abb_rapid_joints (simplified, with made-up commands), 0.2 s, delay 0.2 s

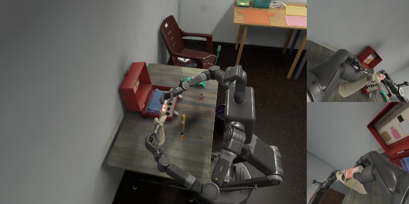R joints 56 59 -61 112 120 -7 36, 512 -90 967, 0 100 -9, 100 0 1, 17, tips 14 32 124, 21 62 126, 4 65 125, -12 58 122, -28 60 109. L joints 32 58 -28 99 141 -32 11, 529 206 954, 0 -100 -3, -100 0 0, 14, tips 16 -32 124, 21 -58 125, 3 -63 125, -13 -54 121, -28 -56 109. Torso joints 212. Base. Camera 248 1167 2257, 19 -68 -71, -97 -23 -4
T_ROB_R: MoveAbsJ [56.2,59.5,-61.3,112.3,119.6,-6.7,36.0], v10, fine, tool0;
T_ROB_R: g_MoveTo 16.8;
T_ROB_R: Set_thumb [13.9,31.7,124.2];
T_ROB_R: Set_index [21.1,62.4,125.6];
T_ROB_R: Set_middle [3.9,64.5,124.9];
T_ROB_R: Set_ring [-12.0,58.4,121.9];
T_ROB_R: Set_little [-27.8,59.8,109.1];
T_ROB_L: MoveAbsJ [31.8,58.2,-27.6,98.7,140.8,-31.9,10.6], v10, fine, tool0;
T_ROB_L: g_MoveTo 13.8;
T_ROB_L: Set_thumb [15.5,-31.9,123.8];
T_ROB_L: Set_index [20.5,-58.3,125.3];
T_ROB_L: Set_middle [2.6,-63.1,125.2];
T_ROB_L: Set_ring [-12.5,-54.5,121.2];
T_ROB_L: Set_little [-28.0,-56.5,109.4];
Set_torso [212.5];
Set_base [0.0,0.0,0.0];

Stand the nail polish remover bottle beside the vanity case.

T_ROB_R: MoveAbsJ [54.4,59.5,-59.1,112.1,120.3,-7.8,34.8], v50, fine, tool0;
T_ROB_R: g_MoveTo 1.9;
T_ROB_R: Set_thumb [15.9,55.6,114.6];
T_ROB_R: Set_index [19.8,50.2,121.1];
T_ROB_R: Set_middle [4.4,53.2,120.5];
T_ROB_R: Set_little [-27.8,59.7,109.1];
T_ROB_L: MoveAbsJ [30.8,58.1,-26.0,98.0,140.8,-33.3,10.4], v40, fine, tool0;
T_ROB_L: g_MoveTo 0.0;
T_ROB_L: Set_thumb [16.5,-55.9,114.8];
T_ROB_L: Set_index [19.8,-45.9,121.4];
T_ROB_L: Set_middle [4.6,-49.1,119.2];
T_ROB_L: Set_ring [-12.5,-54.6,121.2];
T_ROB_L: Set_little [-27.9,-55.0,109.3];
Set_base [0.0,0.2,0.0];
